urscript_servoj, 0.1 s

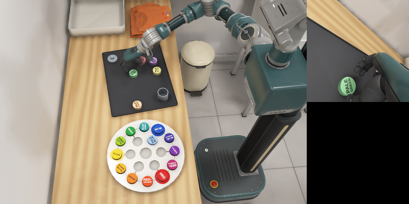R joints 45 73 -62 100 52 -45 39, 544 -366 56, 0 0 -100, 100 -4 0, 49, tips 15 15 124, 24 79 125, 6 79 125, -10 40 66, -21 39 59. Torso joints 665. Base. Camera 532 599 1232, -5 -54 -84, -99 11 -1
servoj([0.7884, 1.2816, -1.0863, 1.7418, 0.9068, -0.7903, 0.6826])
rq_move(124)
set_thumb([0.015, 0.015, 0.124])
set_index([0.024, 0.079, 0.125])
set_middle([0.006, 0.079, 0.125])
set_ring([-0.010, 0.040, 0.066])
set_little([-0.021, 0.039, 0.059])
set_torso([0.665])
set_base([0.000, 0.000, 0.0000])

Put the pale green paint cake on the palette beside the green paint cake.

servoj([0.7675, 1.2671, -1.0926, 1.7242, 0.8816, -0.7668, 0.6954])
set_ring([-0.010, 0.040, 0.065])
